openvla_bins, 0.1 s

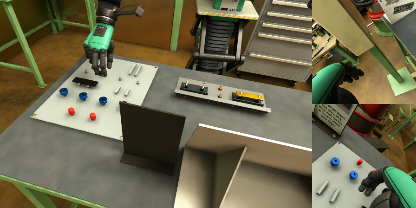R -166 -117 658, -7 76 64, -25 61 -75, 35, tips 15 22 125, 24 72 125, 6 72 125, -10 40 66, -21 39 59. L 794 -239 642, -6 72 69, 10 -68 72, 96, tips 15 12 123, 21 -106 124, 4 -106 125, -13 -107 122, -28 -104 102. Base. Camera 457, 6 -72 -69

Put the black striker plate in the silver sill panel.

112 129 131 128 128 128 95 128 128 128 128 128 128 128 128 128 128 128 128 128 128 128 128 128 128 128 128 128 255 128 128 128 128 128 128 128 128 128 128 128 128 128 128 128 128 128 128
